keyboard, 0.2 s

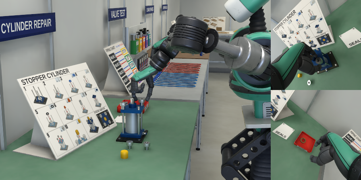R 116 293 1869, 0 100 0, -98 0 21, 22, tips 15 22 124, 15 73 126, 7 44 74, -10 40 66, -21 39 59. L 25 372 1517, 0 100 1, 99 0 -10, 16, tips 15 -25 125, 15 -69 126, 6 -43 74, -10 -41 65, -21 -38 58. Base. Camera 525, 0 22 98, 100 0 0

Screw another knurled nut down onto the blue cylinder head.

L> q26 x1 ring 0 1 0
